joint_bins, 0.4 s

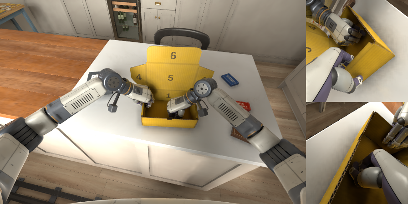R joints 35 31 -43 93 72 -78 -47, 488 -104 -7, -5 -5 -100, 7 100 -5, 0, tips 34 66 101, 21 42 63, 5 40 64, -10 38 59, -22 38 55. L joints 48 32 -59 95 75 -60 -53, 540 43 40, 26 -5 -96, 8 100 -3, 4, tips 15 -39 122, 22 -58 124, 5 -59 123, -13 -59 122, -28 -60 109. Torso joints 928. Base. Head 0 52. Camera 122 1 593, 62 0 -79, 0 -100 0

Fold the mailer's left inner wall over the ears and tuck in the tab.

128 128 128 128 128 128 128 0 128 128 128 128 128 128 128 128 128 128 128 128 128 128 128 116 133 142 122 162 139 92 0 129 123 125 128 131 127 128 131 127 129 131 127 128 129 128 128 128 128 128 128 128
